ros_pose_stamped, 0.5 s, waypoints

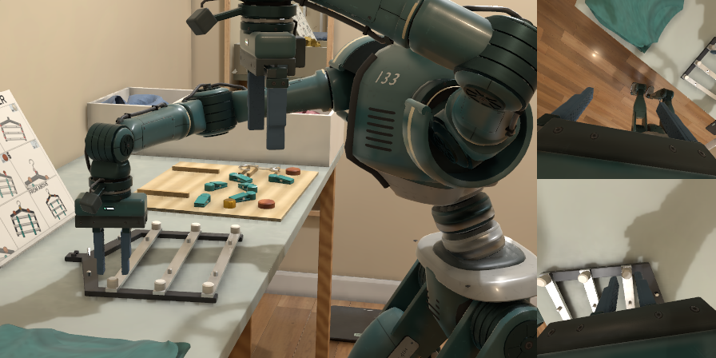R 551 -26 50, 0 0 -100, 98 -18 0, 29. L 371 330 346, 0 0 -100, 0 -100 0, 110. Base. Camera 585 1377 556, -20 -95 -25, -98 20 2
right_pose: {position: {x: 0.5506, y: -0.0258, z: 0.0505}, orientation: {x: 0.767, y: 0.642, z: -0.002, w: 0.001}}
right_gripper: {position: 0.0289}
left_pose: {position: {x: 0.3709, y: 0.3301, z: 0.3460}, orientation: {x: 1.000, y: 0.000, z: 0.000, w: 0.000}}
left_gripper: {position: 0.1100}
base: {forward: 0.0000, left: 0.0000, turn_left: 0.000}

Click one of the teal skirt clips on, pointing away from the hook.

right_pose: {position: {x: 0.5068, y: -0.0977, z: 0.0671}, orientation: {x: 0.808, y: 0.590, z: 0.000, w: 0.002}}
right_gripper: {position: 0.0319}
left_pose: {position: {x: 0.3708, y: 0.3300, z: 0.3463}, orientation: {x: 1.000, y: 0.000, z: 0.000, w: 0.000}}
base: {forward: -0.0001, left: -0.0001, turn_left: 0.000}
